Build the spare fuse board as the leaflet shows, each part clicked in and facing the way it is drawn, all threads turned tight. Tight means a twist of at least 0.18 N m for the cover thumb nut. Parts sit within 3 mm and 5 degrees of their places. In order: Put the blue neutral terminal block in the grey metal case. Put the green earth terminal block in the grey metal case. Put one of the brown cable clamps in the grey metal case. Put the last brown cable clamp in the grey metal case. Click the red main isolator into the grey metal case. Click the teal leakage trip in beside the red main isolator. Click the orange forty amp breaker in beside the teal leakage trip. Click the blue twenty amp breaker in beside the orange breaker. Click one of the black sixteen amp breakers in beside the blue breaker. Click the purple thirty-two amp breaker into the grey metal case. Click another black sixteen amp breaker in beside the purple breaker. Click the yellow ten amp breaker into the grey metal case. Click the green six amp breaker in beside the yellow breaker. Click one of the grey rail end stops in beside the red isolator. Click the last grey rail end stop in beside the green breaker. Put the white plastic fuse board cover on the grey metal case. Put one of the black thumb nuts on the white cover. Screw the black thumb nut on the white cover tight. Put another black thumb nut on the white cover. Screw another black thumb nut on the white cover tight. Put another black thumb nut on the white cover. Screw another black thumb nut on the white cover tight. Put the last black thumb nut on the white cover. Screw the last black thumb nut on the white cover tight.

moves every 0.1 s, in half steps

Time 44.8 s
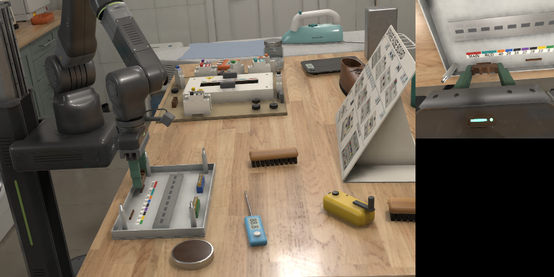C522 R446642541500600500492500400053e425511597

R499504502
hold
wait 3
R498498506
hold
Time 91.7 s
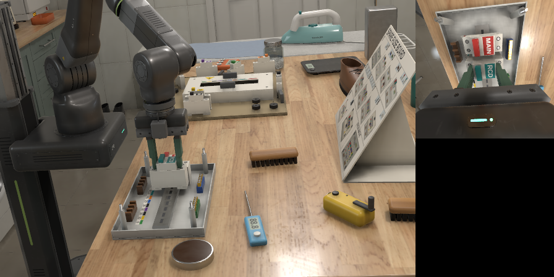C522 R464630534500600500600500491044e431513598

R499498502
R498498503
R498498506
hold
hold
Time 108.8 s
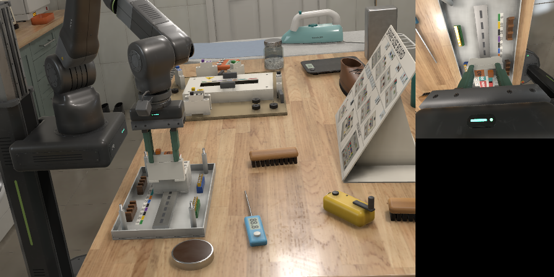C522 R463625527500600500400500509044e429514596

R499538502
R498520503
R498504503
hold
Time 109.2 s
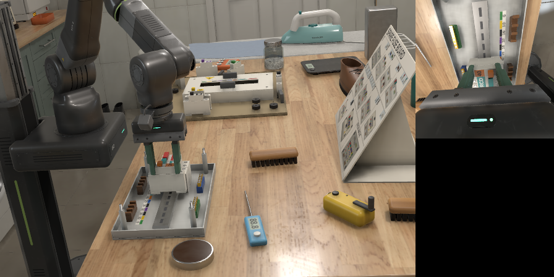C522 R463630527500600500400500509044e431516594

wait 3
R500498504
R498498506
hold
hold
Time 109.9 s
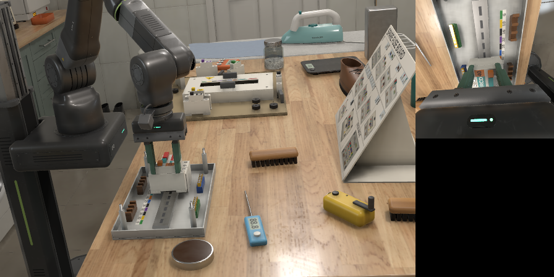C522 R463630528500600500400500509044e431516595

hold
R499502509
R500508514
R500512512
R498512506
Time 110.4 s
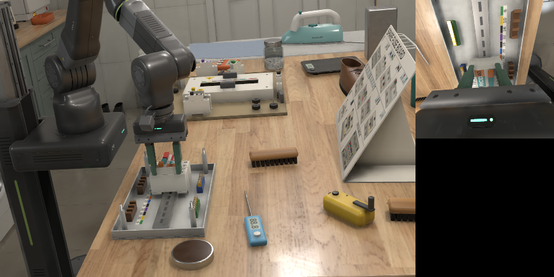C522 R464632530500600500400500509044e431516595

R500516504
R500520504
R498524503
R498530503500500500500
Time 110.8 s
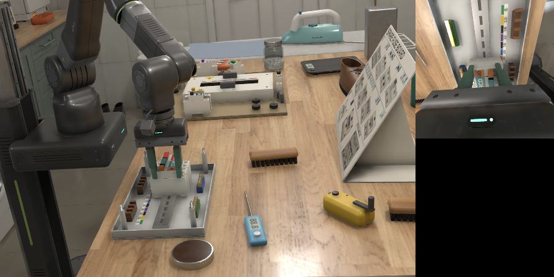C522 R464634529500600500400500509044e432517594

R498532503
R500530504
R500518504
R500506504
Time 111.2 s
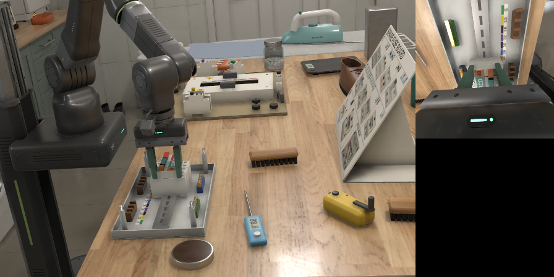C522 R464634529500600500400500509044e432517594

R500496504
R500490504
hold
hold
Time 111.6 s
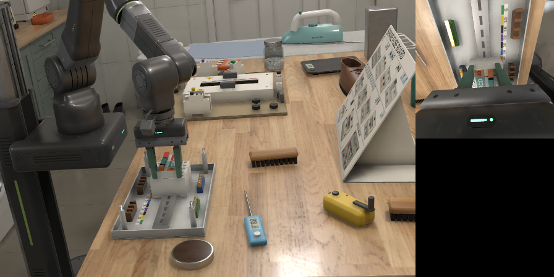C522 R464634529500600500400500509044e432516594

R498490503500500500510
R498490503500500500507
hold
hold
hold
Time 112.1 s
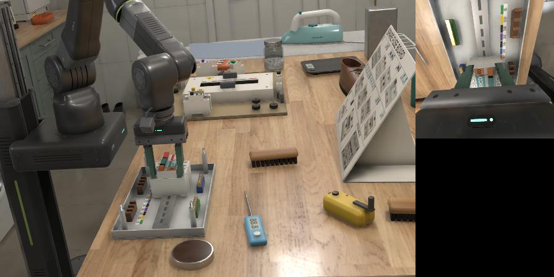C522 R464633530500600500400500509051e431516595

R499498502
hold
hold
R499482502
R500462504
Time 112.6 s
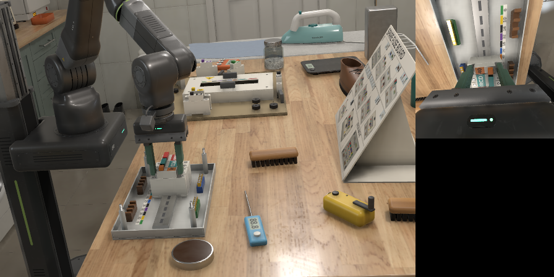C522 R464631530500600500400500509051e431516595

R498446515500496500500
R497440531500492500506
R497448564500484500500
R497460595500476500500
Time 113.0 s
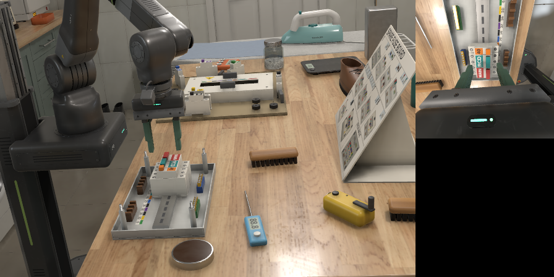C522 R463620539500600500400500500051e427508603

R496472611500472500500
R497482614500470500500
R497490614500470500500
R498492612500470500500
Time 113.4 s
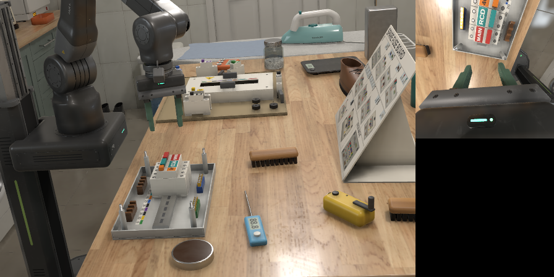C522 R463616564500600499403500478057e421499620

R498494612502470501500
R497496614502470501500
R497498614500470500500
R496498616501470498500
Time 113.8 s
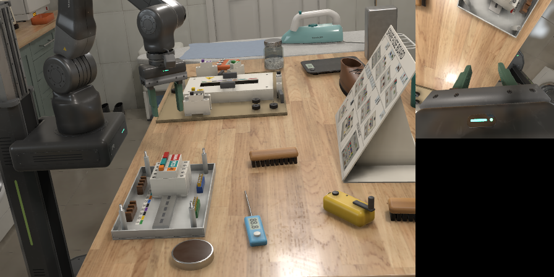C522 R462616588500600499410499456057e414494633

R497500614503470499500
R497500614502470501500
R500500613500470500500
R500498613501470498500
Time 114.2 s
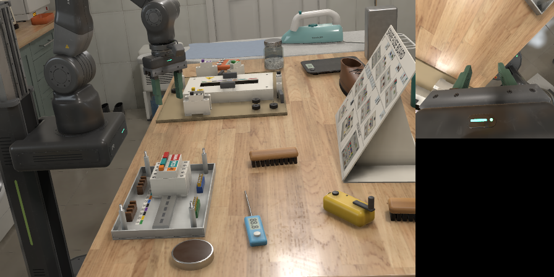C522 R462616612500600499422499437057e406491644

R499498615503470499500
R499500615502470501500
R500500613502470501500
R500498613503470499500
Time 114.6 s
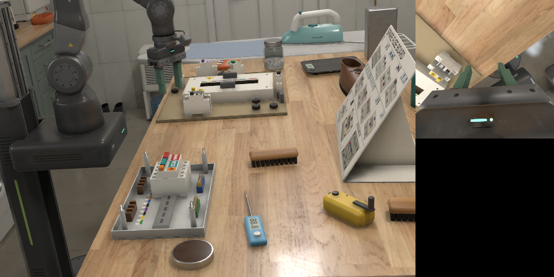C522 R461616637500600499438499421057e399490650

R500500613503470499500
R500500613503470499500
R500500613502470501500
R500498613502470501500
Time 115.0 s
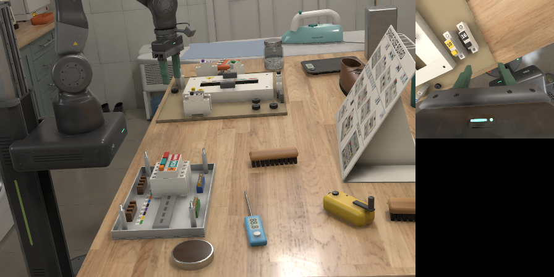C522 R460616661499600499458499409057e397490653

R501498614503470499500
R500498616503470499500
R500500616502470501500
R501500614502470501500
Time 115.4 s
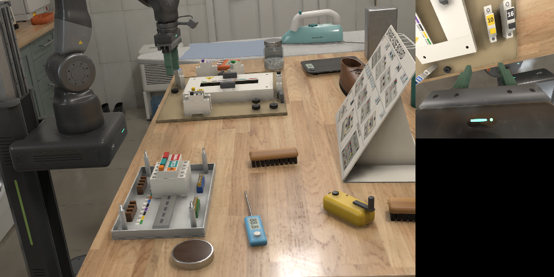C522 R460616685500600499480499402057e400491659

R501500614503470499500
R500500613503470499500
R499502615502470501500
R500504616502470501500
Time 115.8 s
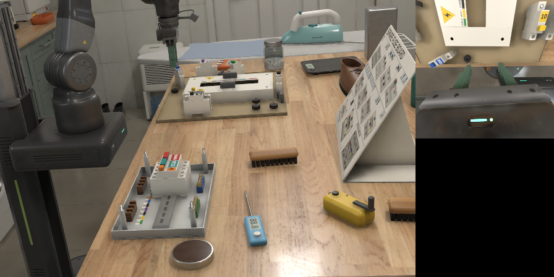C522 R459616710500600499502499400057e404493669

R501506614502470501500
R501510612500470500500
R500516609501470498500
R500522602503474499500
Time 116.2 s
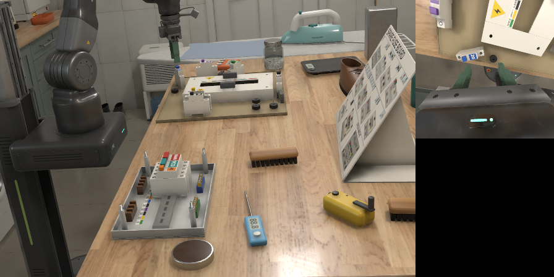C522 R459619734500600499524499403057e409498684

R500524571502482501500
R502524539502490501500
R500514514
hold
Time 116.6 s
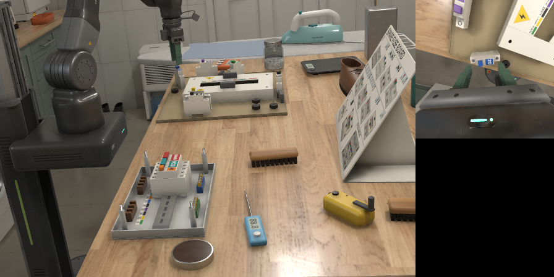C522 R459623742500600500531500405057e412502692

hold
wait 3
R500500496
R500500496500498500500
hold
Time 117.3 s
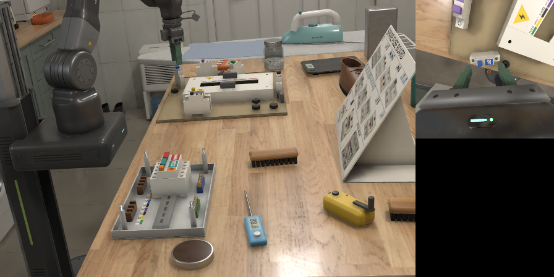C522 R459623741500600500531500405057e412502692

hold
R499510497
R499522497
R499536497
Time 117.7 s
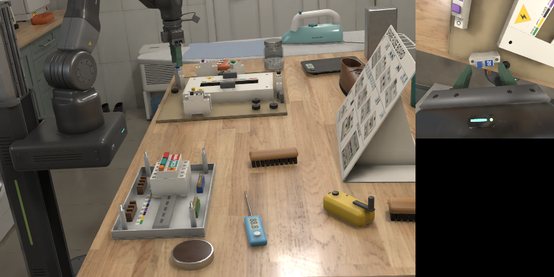C522 R459626741500600500531500405057e413502694

R499542497
R499536497
R498524499
R498512499
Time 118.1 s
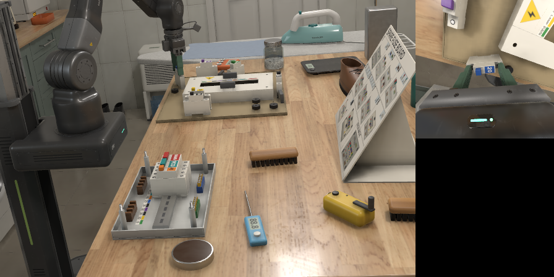C522 R459633741500600500531500405057e415505698

hold
R499500497
R499500497500500500460
R499500497500500500460
R499498497500500500460
hold
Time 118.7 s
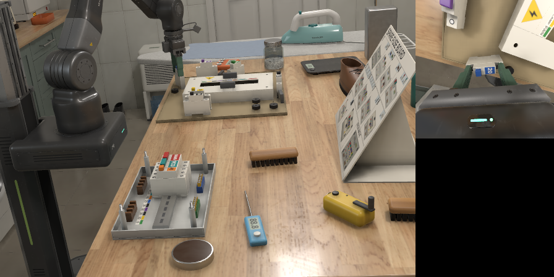C522 R459634741500600500531500405057e415505698

hold
R498500499500500500460
R498500499500500500490
R498500499500500500490
R498500499500500500490
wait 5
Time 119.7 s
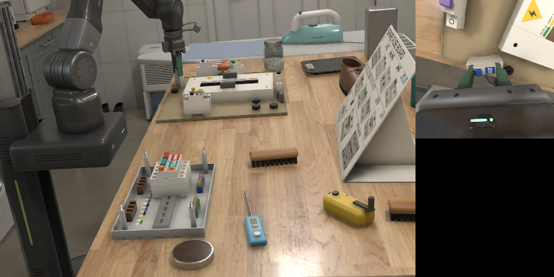C522 R459634741500600499531499405044e415505698

R498484499
R498462499
R501430498
R500408496
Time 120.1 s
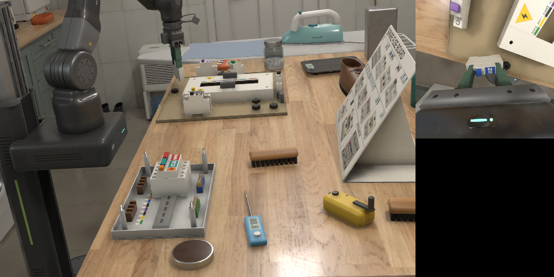C522 R459623741500600500531500405044e412502694

R500410493
R500428486500498500500
R500448455500492500500
R499462419500488500500
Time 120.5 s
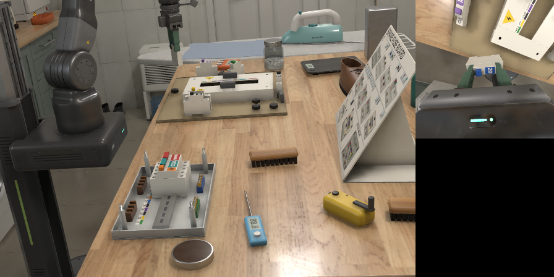C522 R459609735500600500535500406044e407497683

R501476394500486500500
R502484388500484500500
R501490385500482500500
R500492384500482500500
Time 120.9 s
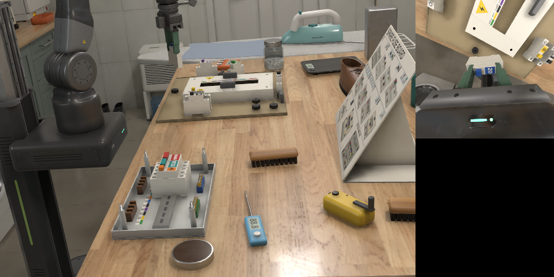C522 R459606711500600501546501411044e401492667

R501494385498482499500
R501496385498482499500
R501498385498482499500
R501500385498484499500
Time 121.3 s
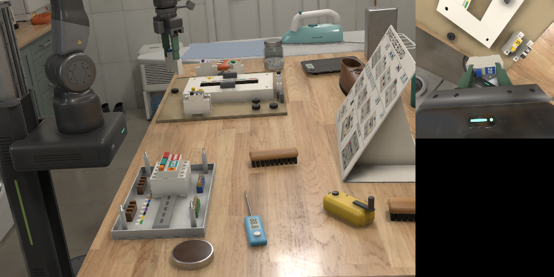C522 R460605686500600501558500418044e394490656

R501500385498484499500
R501500385497482501500
R501500385497482501500
R501500385498482499500
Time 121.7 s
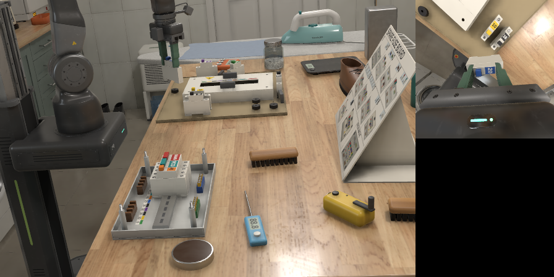C522 R460606662500600500568500426044e389490651

R501498385498482499500
R502500383497482501500
R502500383497484501500
R504500384498484499500
